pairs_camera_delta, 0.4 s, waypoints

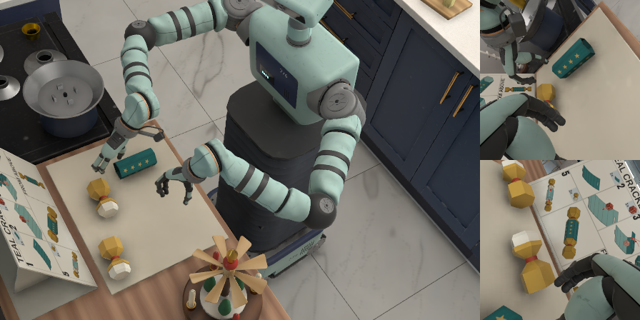R -349 10 1624, -28 47 84, -65 55 -53, 53, tips 13 5 105, 18 69 105, 4 71 105. L -164 93 1549, -12 79 60, 88 36 -30, 49, tips 13 -10 105, 18 -71 105, 3 -73 105. Base. Camera 1433, 11 -59 -80

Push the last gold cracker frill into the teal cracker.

R: position x=-9 y=+58 z=-41 rotation rx=-6.1 ry=+8.9 rz=+16.3 grip=+1 thumb thumb_x=+0 thumb_y=+3 thumb_z=+0 index index_x=+0 index_y=+0 index_z=+0 middle middle_x=+0 middle_y=+0 middle_z=+0 | L: position x=+22 y=+30 z=-38 rotation rx=-0.2 ry=+0.0 rz=-0.1 grip=+2 thumb thumb_x=+0 thumb_y=+3 thumb_z=+0 index index_x=+0 index_y=-1 index_z=+0 middle middle_x=+0 middle_y=+2 middle_z=+0 | base forward=+0 left=+0 turn_left=+0.0
